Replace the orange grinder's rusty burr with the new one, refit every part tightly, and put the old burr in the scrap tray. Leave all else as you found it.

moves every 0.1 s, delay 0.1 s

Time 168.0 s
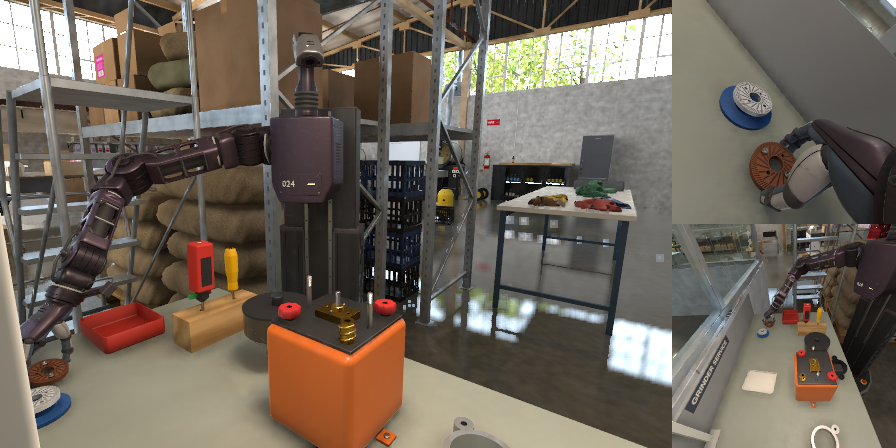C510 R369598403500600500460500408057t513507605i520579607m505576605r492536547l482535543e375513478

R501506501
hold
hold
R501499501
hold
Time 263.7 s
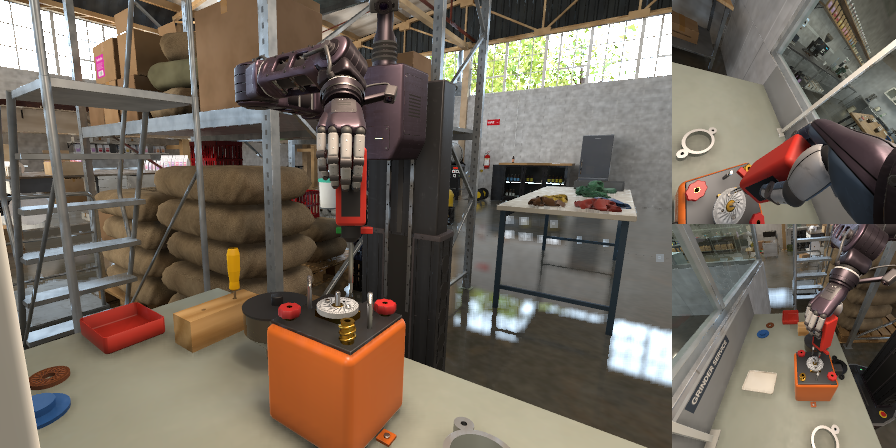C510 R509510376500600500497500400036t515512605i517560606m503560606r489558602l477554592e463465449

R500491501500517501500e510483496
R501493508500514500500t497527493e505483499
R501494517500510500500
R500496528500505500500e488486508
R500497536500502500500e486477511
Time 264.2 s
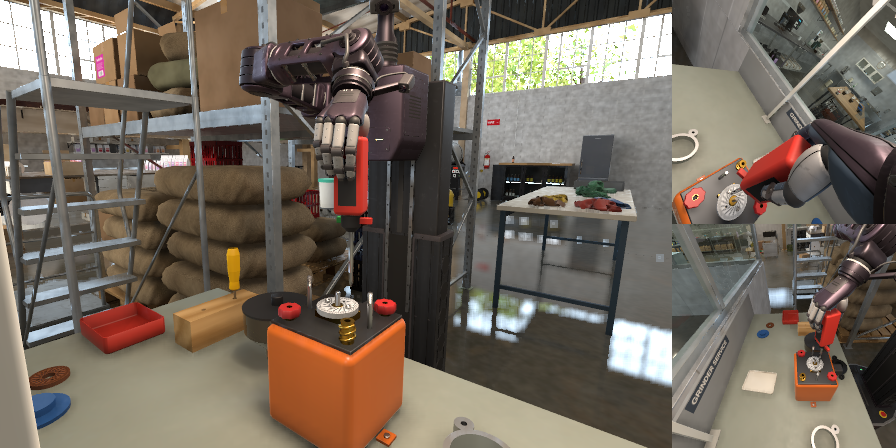C510 R509506379500600500472500404036t513511605i517560606m503560606r489559602l477554592e465459448

R500498536t500530493m500489496e487475512
R501499530e492476510
R502499518e497484506
R502499508e499493503
Re499499501
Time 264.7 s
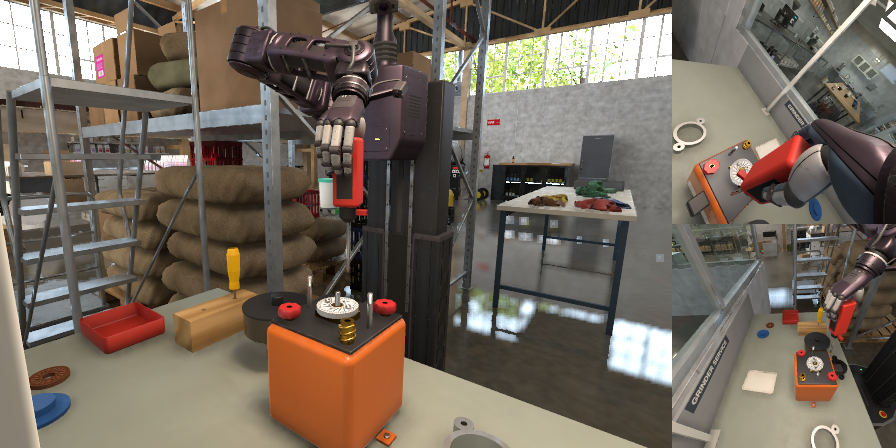C510 R509506394500600499470499405036t512511605i517560606m503560606r489559602l477554592e460448454

hold
hold
hold
hold
R487499508500502500500e492488509
R471498515500504500500t500529493e482483518
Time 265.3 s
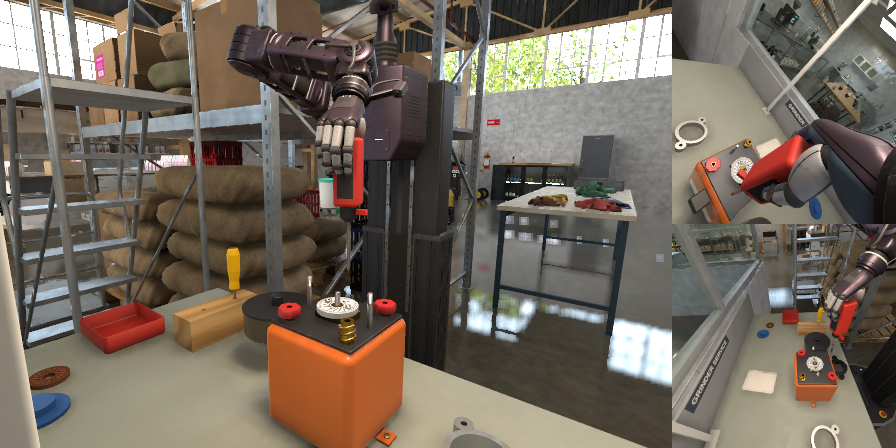C510 R509506395500600500470500405036t512511605i517560606m503560606r489559602l477554592e459448454

R460497521500505500500e473488525
R456497524500505500500
R454497525500506500500
R454497524501506500500
R454498524501506501500
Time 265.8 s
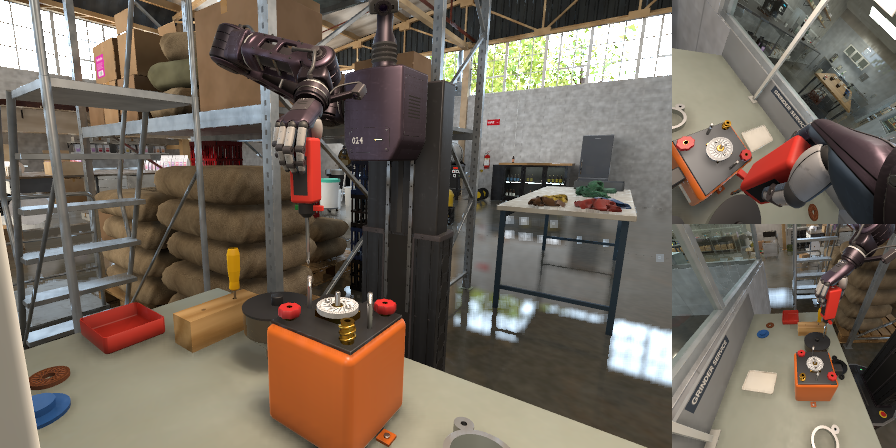C510 R488506405500600499461500408036t512511605i517560606m503560606r489559602l477554592e445443467

R455498524500506501500
R455497523500506500500
R455497523500506500500
R455498524501506501500
R455498524501506501500e485503542
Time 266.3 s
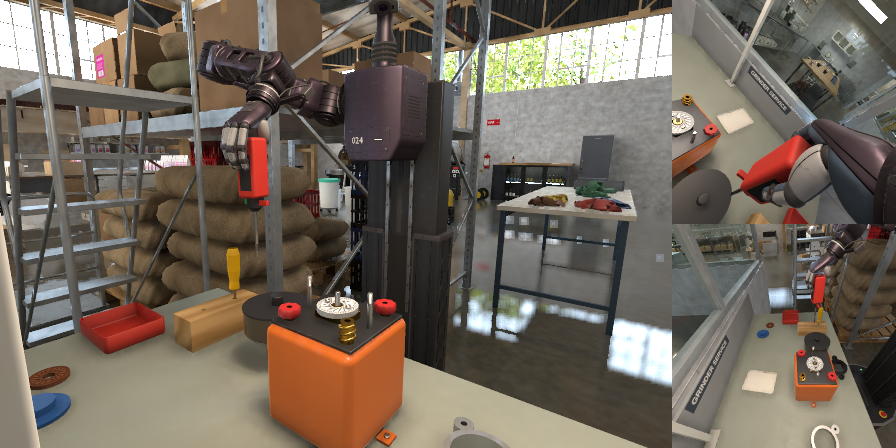C510 R463505417501600499452500413036t512511605i517560606m503560606r489559602l477554592e430446489

R456498523500506500500e488503542
R456499523500506500500e490506541
R457506522500506501500e492510537
R461517521500505501500e495514529
R473531515500504500500
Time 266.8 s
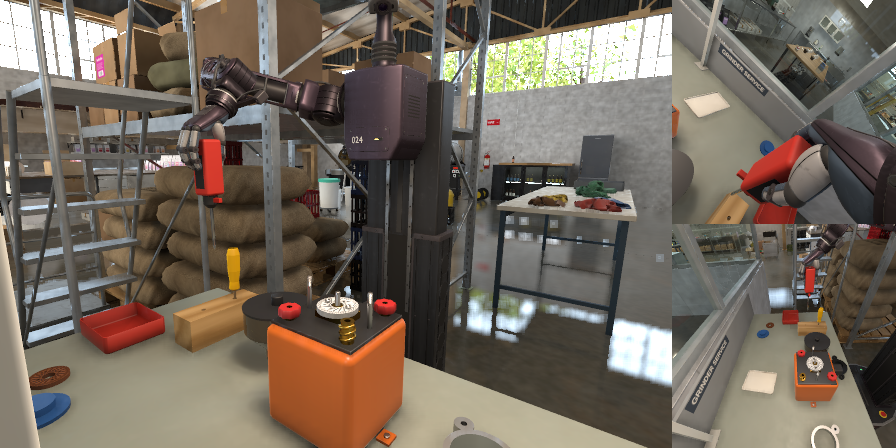C510 R438506430500600500442500418036t512511605i517560606m503560606r489559602l477554592e424449510

R485542508
R494549503501501501500
R499548501
R502541500e499520492
R502530500t501529493m501488495r500498500e500513492
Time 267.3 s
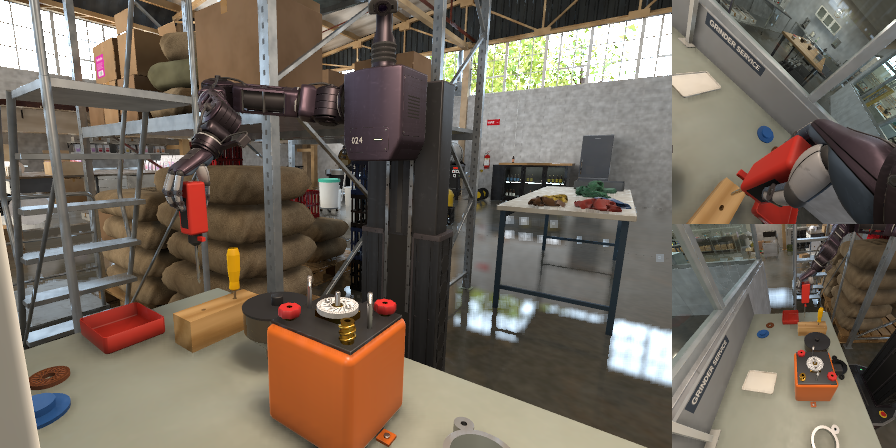C510 R429529434500600501439500421036t512511605i517560606m503560606r489559602l477554592e422462513

R502515500
hold
Rt502531492i500484495r501497500
hold
Rt502532491
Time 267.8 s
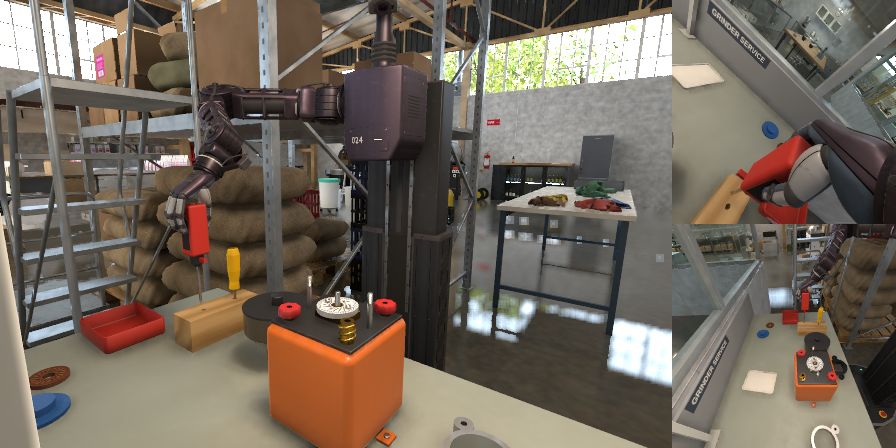C510 R429537434500600500439500421036t512511605i517560606m504560605r489559603l477554592e422465511

Rt502533491i500483495m500487495r501496499
Rt502535490i500482495
hold
hold
Rt501534490
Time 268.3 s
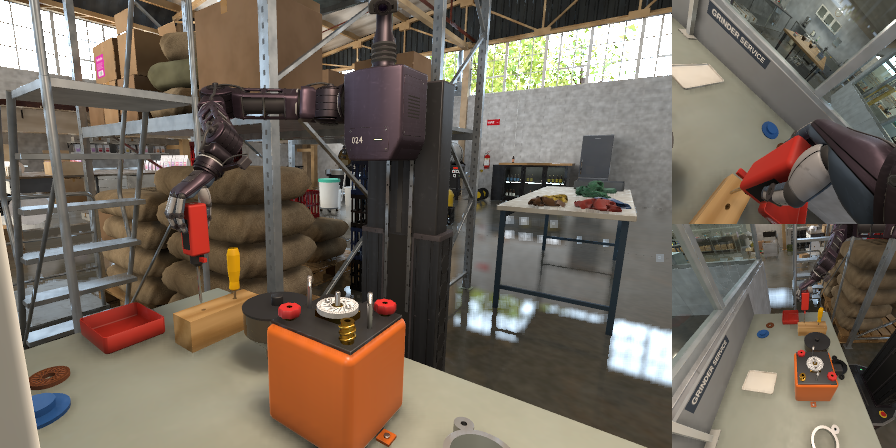C510 R429537434500600500439500421036t513511605i517560606m503560605r489559603l477554592e422465511

hold
R502498500t501533491i500483495
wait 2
R501504506t501531492i499484495m500488495r500497500
R500511512
R500513513t501530492
R501511510t501531492r501496499
R501508505t501533491m501488495
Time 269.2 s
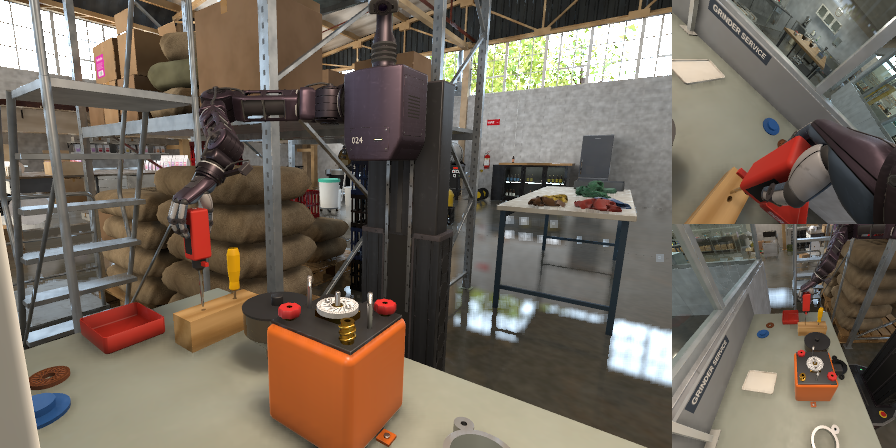C510 R429541438500600500439500421036t513511605i516560606m502560605r489559603l477554592e422468514

R501507501
hold
R502503500t500534490i500483495
Rt501536489i500482495m501487495
hold
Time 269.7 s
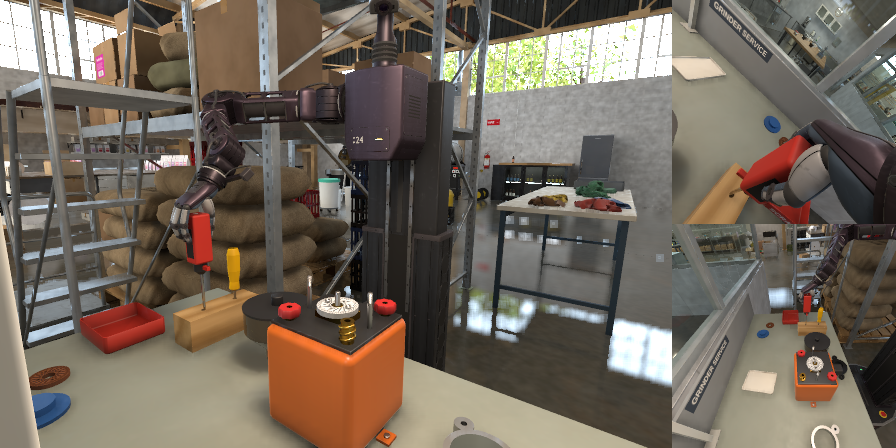C510 R429544439500600500439500421036t513511605i516560605m503560605r489558603l477554592e422469514

hold
hold
hold
Rt500535490i501482495
hold
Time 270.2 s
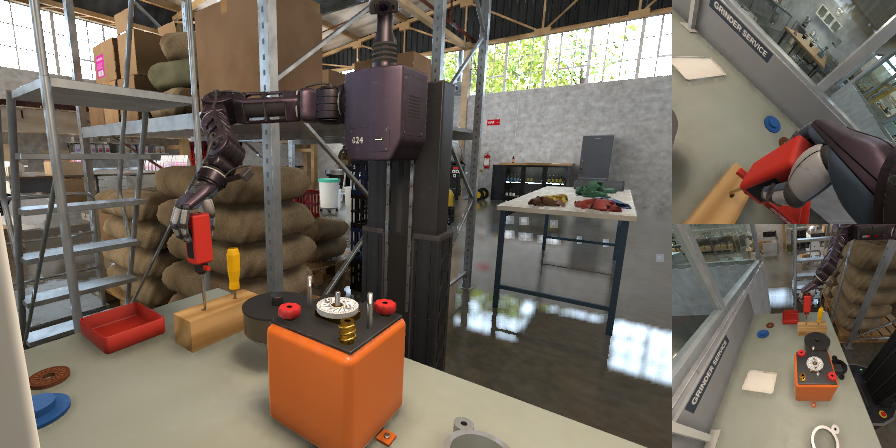C510 R429544439500600500439500421036t513511605i516560605m503560605r489558603l477554592e422469514

hold
R501500501t500533490i500483495m501488495
R500498501
R499498499
R499498497
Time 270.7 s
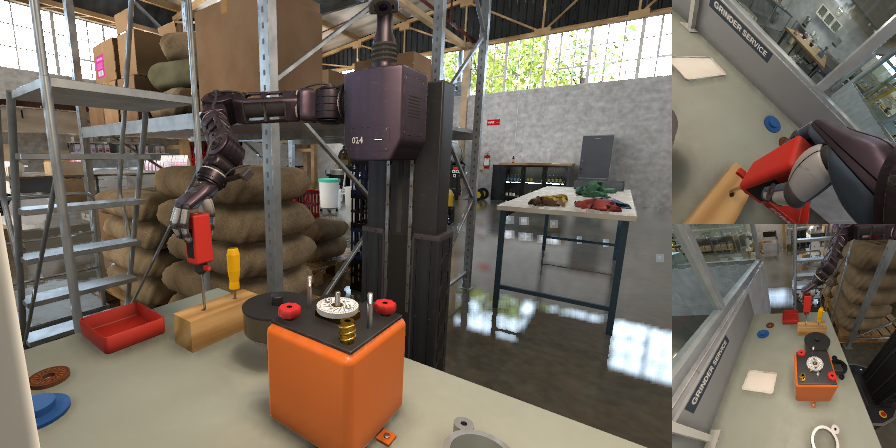C510 R429543439500600500439500421036t512511605i518560606m504560605r489559603l477554592e422469515

R502498497t501534490m500487495
R504498498
R504498500
R504498501
R504499502
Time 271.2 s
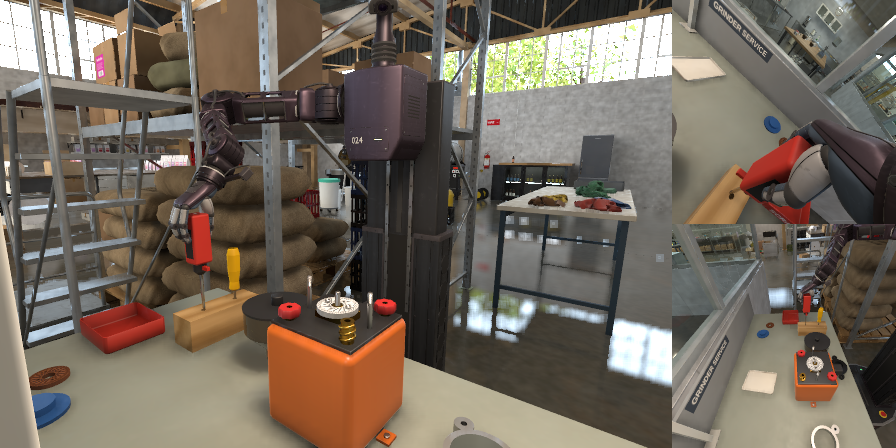C510 R429543438500600500439500421036t512511605i518560606m503560605r489559603l477554592e422469514

R503499503
R502499503
R501499503
R499499503
R499499502
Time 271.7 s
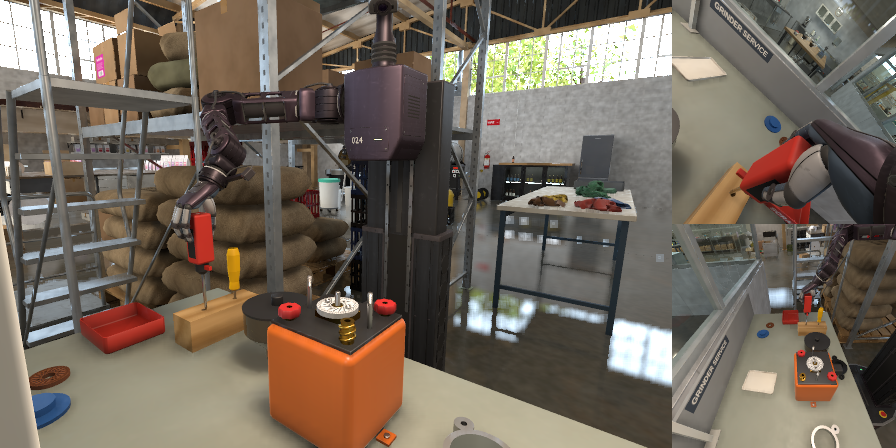C510 R429543439500600500439500421036t512511605i518560606m503560605r489559603l477554592e422469515

R499499500
R499499499
R499499498
R499499497
R501499497t502535490i499482495
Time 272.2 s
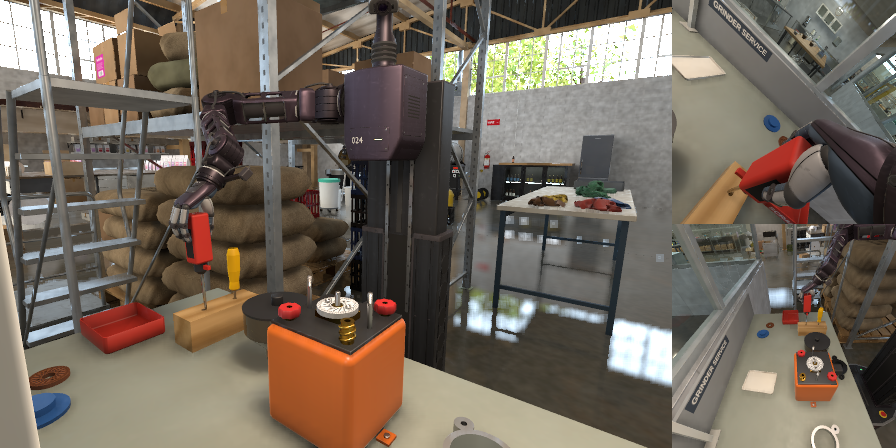C510 R428544439500600500439500421036t512511605i518559606m503560605r489559603l477554592e422469515

R502499497
R503499498
R503500499
R503502501t502534491i499483495
R502504503
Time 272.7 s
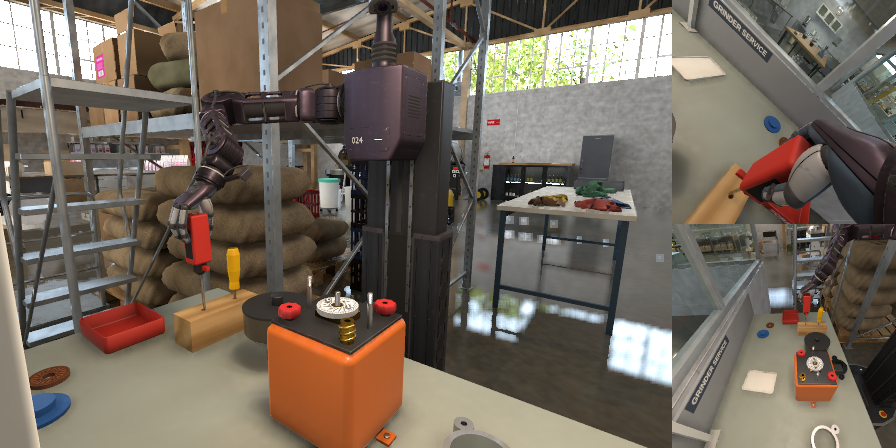C510 R429543438500600500439500421036t512511605i517559606m503560605r489559603l477554592e422469514

hold
hold
R501504501
hold
hold
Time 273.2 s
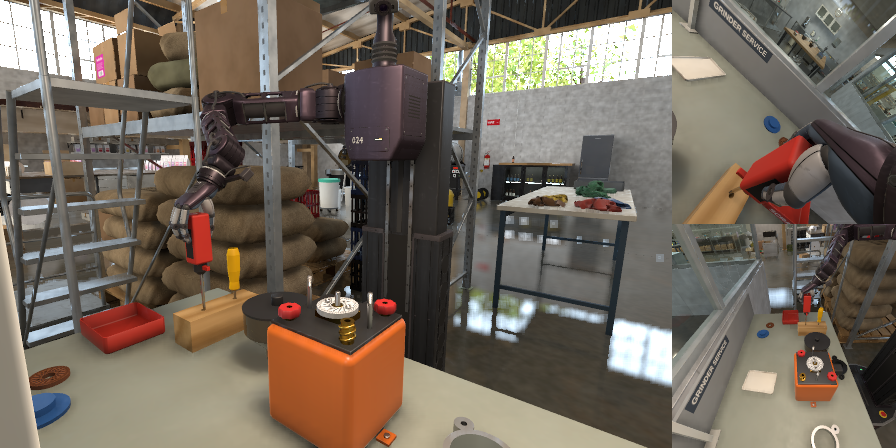C510 R429544439499600500439500421036t513511605i516560606m503560605r489558603l477554592e422470515

hold
hold
hold
hold
R502501501
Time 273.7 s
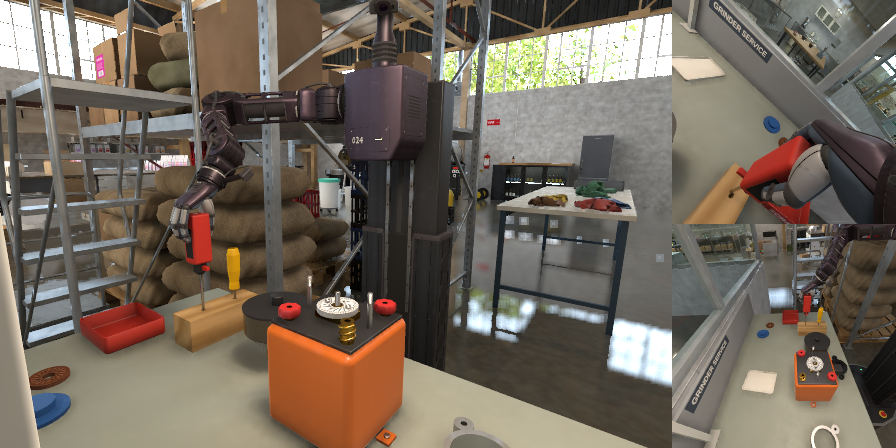C510 R429544439499600500439499421036t513511605i516560606m503560605r489558603l477554592e422470515

R501499501e500496499
R499498499
R499498497
R501499497
R504499497
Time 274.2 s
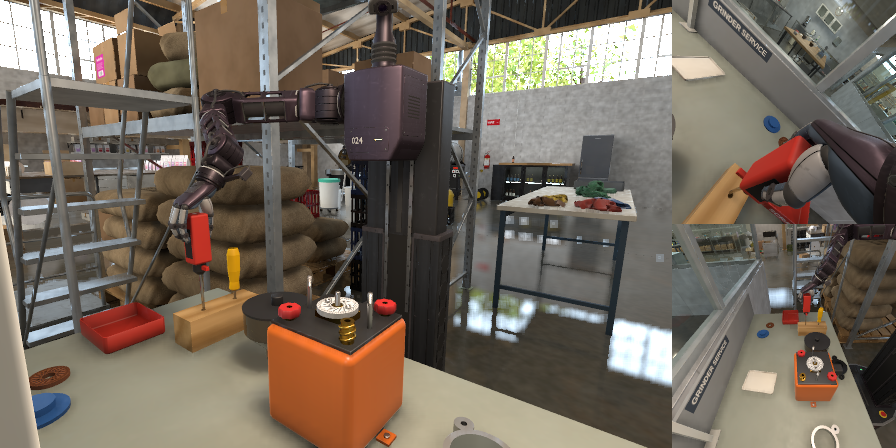C510 R428543438500600500439500421036t513511605i516560606m503560605r489558603l477554592e422469514

R505499499
R505499501
R505499503
R504499504
R502499504
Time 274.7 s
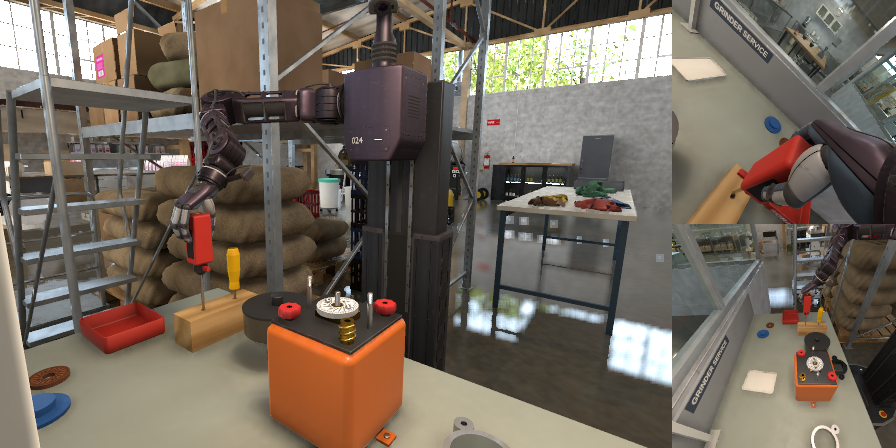C510 R430543438500600500439500421036t513511605i516560606m503560605r489558603l477554592e422469514

R500499504
R499500503t500534491m500488496r501496499
R498500502
R497500501
R497500499
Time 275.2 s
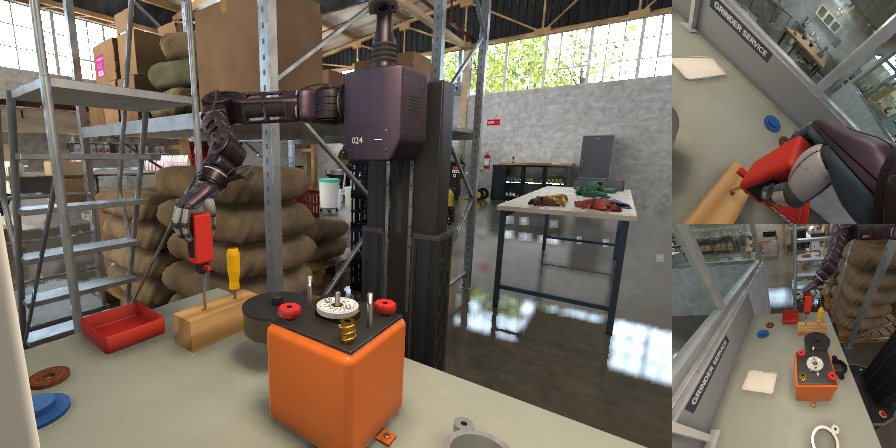C510 R429543440500600500439500421036t513511605i516560606m503560605r489558603l477554592e422469516

R498500498
R499500496
R500500495500500500500t499533491i500484495
R502500496
R503500497
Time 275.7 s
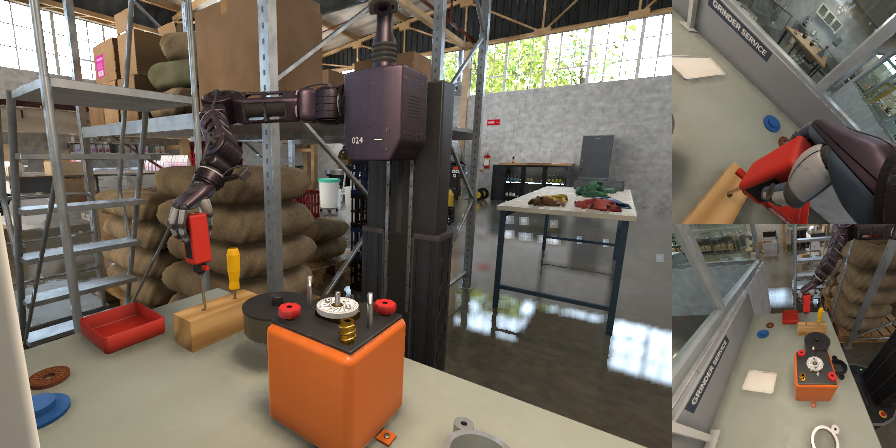C510 R428544439500600500439501421036t513511605i516560606m503560605r489558603l477554592e422469515

R504500498
R503501499
R502502501
R502503503
R501504503t501534490i501483495
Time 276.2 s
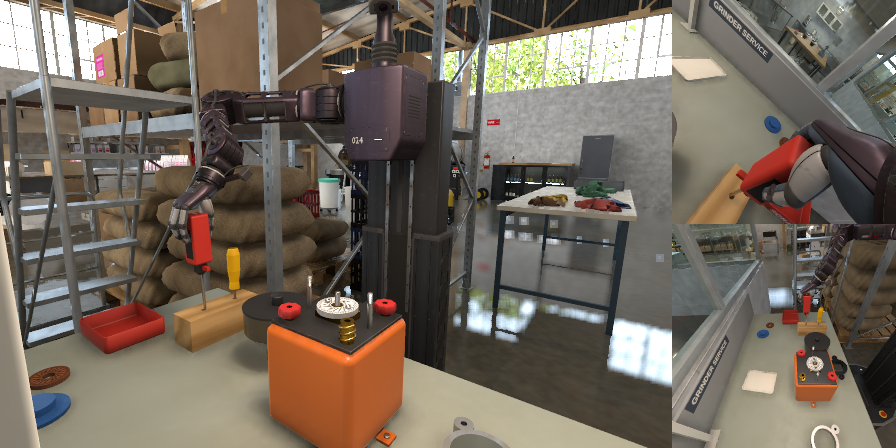C510 R429544438500600501439501421036t512511605i516559605m502560605r489559603l477554592e422469514

hold
R501504501
hold
Rt502535490
hold
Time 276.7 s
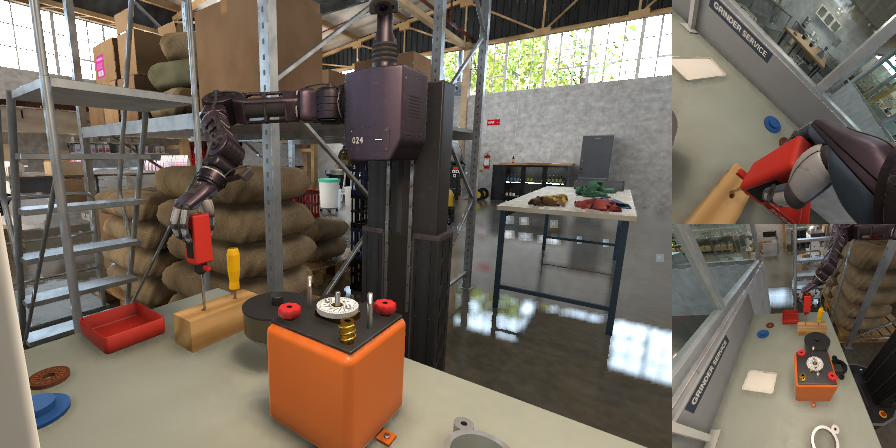C510 R429544439500600500439500421036t511511605i517559605m503560605r489559603l477554592e422469514

hold
hold
hold
hold
hold
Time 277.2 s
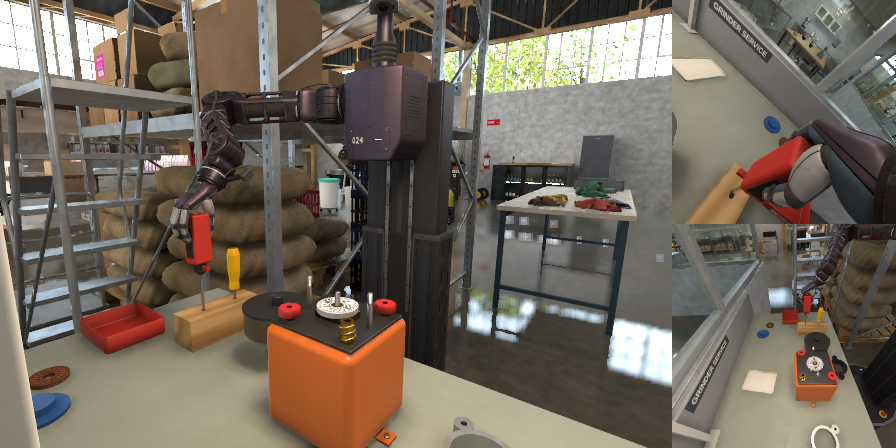C510 R429544439500600500439499421036t512511605i517559605m503560605r489559603l477554592e422469515

hold
hold
hold
hold
hold
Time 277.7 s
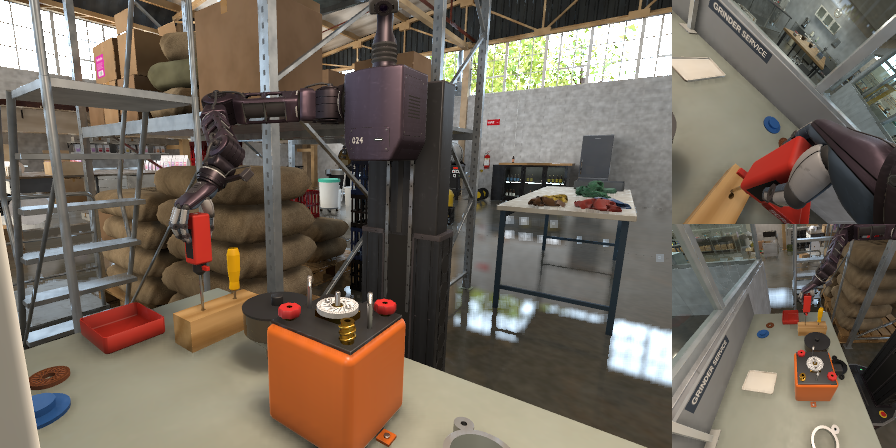C510 R429544439499600499439499421036t512511605i517559605m503560605r489559603l477554592e422470515

hold
Rt503535490i499483495
hold
hold
hold
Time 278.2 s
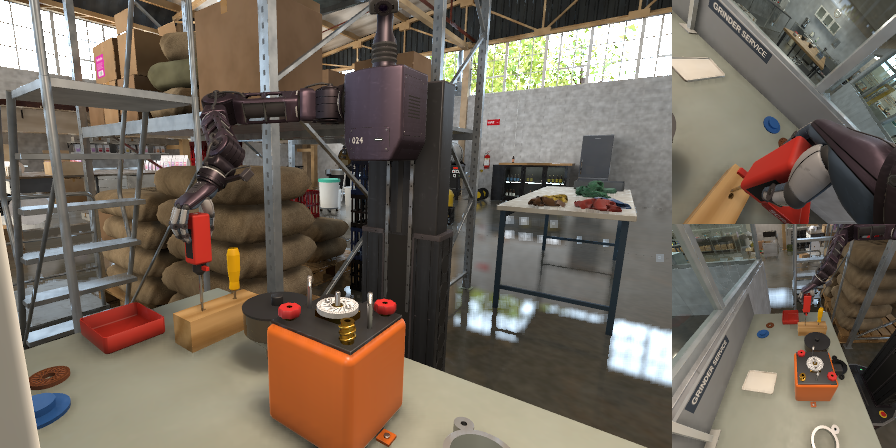C510 R429544439499600499439499421036t512511605i516559605m503560605r489559602l477554592e422470515

hold
Rt502536489i500482495m501487495
hold
hold
hold
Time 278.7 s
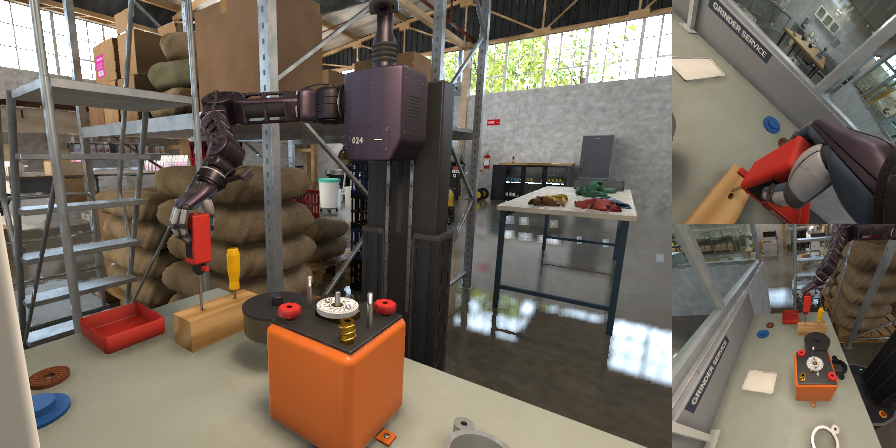C510 R429544439499600499439499421036t513511605i516559605m503560605r489558602l477554592e422470515

hold
hold
hold
hold
hold
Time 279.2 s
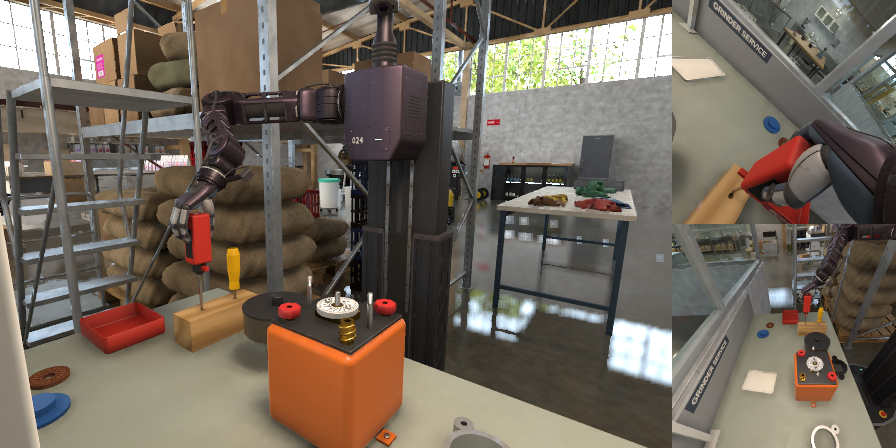C510 R429544439499600500439499421036t513511605i516559605m503560605r489558602l477554592e422470515

hold
hold
hold
hold
hold
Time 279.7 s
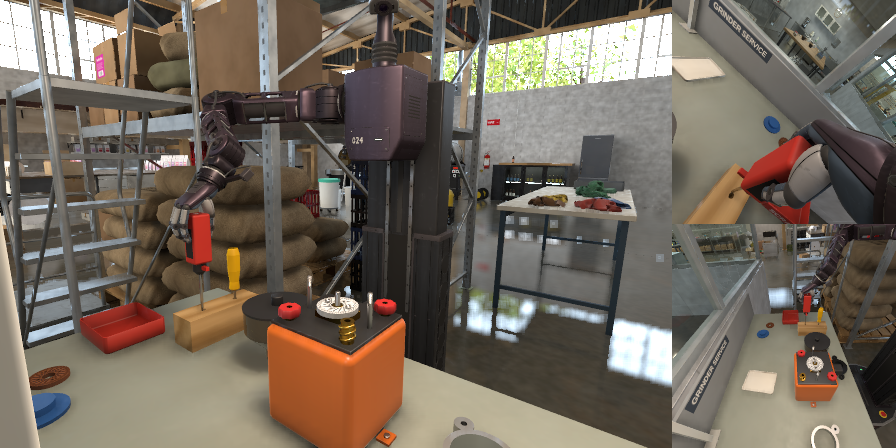C510 R429544439499600500439499421036t513511605i516559605m503560605r489558602l477554592e422470515

hold
hold
hold
Rt501535490i501483495m501488495
R502497500
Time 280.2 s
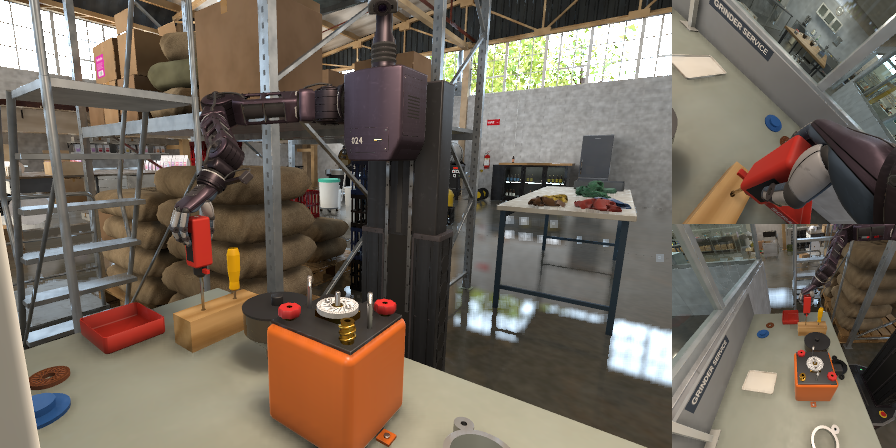C510 R429545439500600500439500421036t513511605i516560606m503560605r489558602l477554592e422470514

R502494500t500534490i500483495
R502491499
R501492501t501533491
R499495504
R499496504
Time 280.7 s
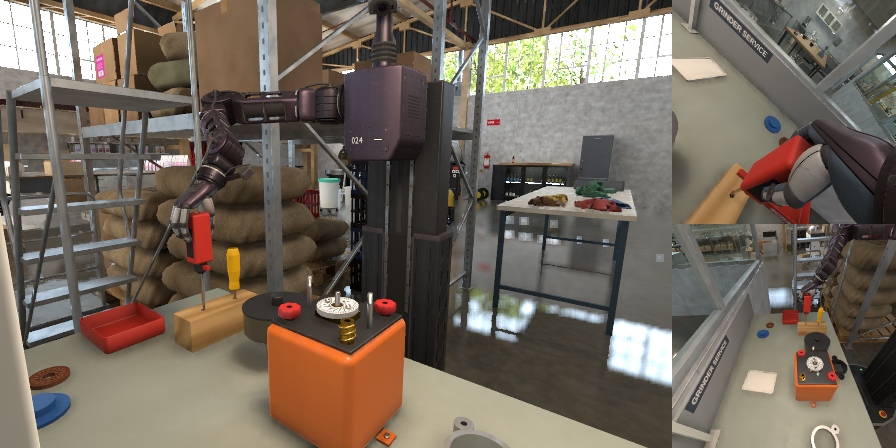C510 R429543439500600500439500421036t513511605i517560606m503560605r489559603l477554592e422469515

hold
hold
hold
R502502500
R501505500
R501506500
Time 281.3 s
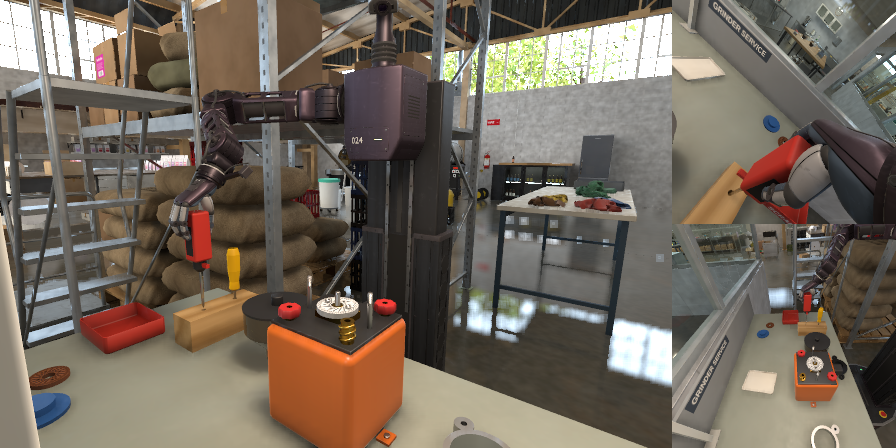C510 R428543440500600500439500421036t513511605i516560606m503560605r489559603l477554592e422469516

R501505500e500500498
R502503500
hold
hold
hold
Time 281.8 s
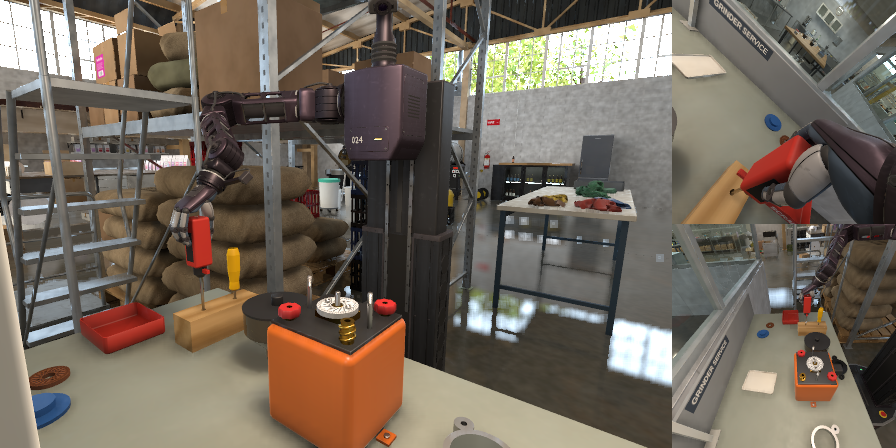C510 R428546440500600500439500421036t513511605i516560606m503560605r489559603l477554592e422470515

R502509501
R502520501
R502526500
R502524500
R502519500
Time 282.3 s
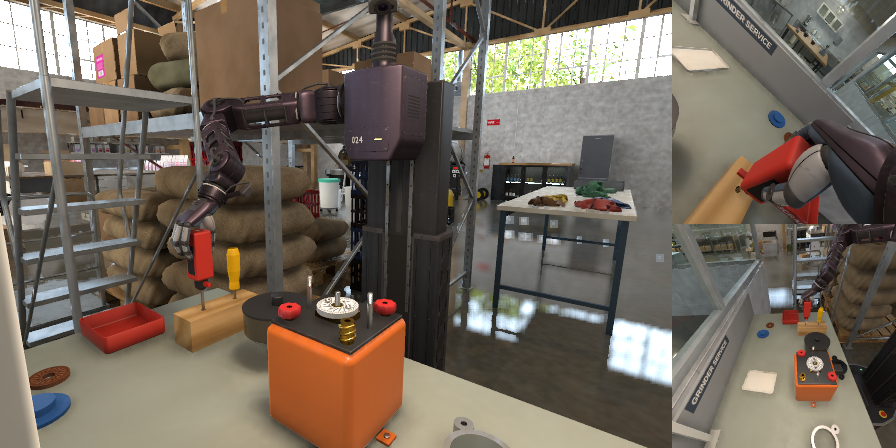C510 R428554440500600500439500421036t513511605i516560606m503560605r489559603l477554592e422474513

R502512500
hold
R502500501
hold
hold
R501499500t500526494i500487497m500491497r501497499
